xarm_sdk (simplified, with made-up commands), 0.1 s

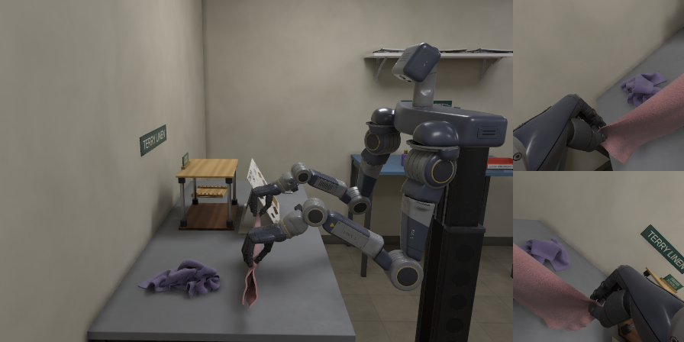R 556 -207 980, 33 0 -94, 94 6 33, 1, tips 17 31 124, 22 48 125, 4 47 125, -12 47 122, -27 49 110. L 559 188 980, 33 -1 -95, -94 7 -33, 1, tips 16 -36 125, 21 -52 126, 4 -51 127, -13 -47 122, -28 -49 110. Base. Camera 532 1223 1508, 1 -97 -24, -100 -1 0
right.set_servo_cartesian([556.3, -207.4, 979.7, 160.5, 0.9, 93.4])
right.set_gripper_position(10)
right.move_thumb(16.9, 31.0, 123.8)
right.move_index(21.8, 47.8, 124.8)
right.move_middle(4.4, 46.6, 125.2)
right.move_ring(-12.3, 47.5, 122.1)
right.move_little(-27.1, 48.6, 109.6)
left.set_servo_cartesian([559.2, 188.0, 980.2, -161.0, 1.0, -93.9])
left.set_gripper_position(8)
left.move_thumb(15.6, -35.6, 124.8)
left.move_index(20.9, -51.8, 126.1)
left.move_middle(3.6, -51.3, 126.8)
left.move_ring(-12.8, -47.3, 121.8)
left.move_little(-27.5, -48.7, 109.6)
base.move(0.0, 0.0, 0.0)

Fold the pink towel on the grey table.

right.set_servo_cartesian([535.8, -207.4, 964.1, 161.5, 0.8, 93.4])
right.set_gripper_position(0)
right.move_thumb(16.6, 48.0, 118.6)
right.move_index(19.9, 37.6, 119.7)
right.move_middle(4.7, 41.5, 122.4)
right.move_little(-27.0, 48.6, 109.6)
left.set_servo_cartesian([538.7, 189.0, 964.7, -162.1, 1.0, -93.9])
left.set_gripper_position(0)
left.move_thumb(17.4, -56.2, 117.3)
left.move_index(20.1, -38.4, 120.7)
left.move_middle(4.8, -43.7, 123.1)
left.move_little(-27.6, -48.6, 109.6)
base.move(0.1, -0.1, 0.0)
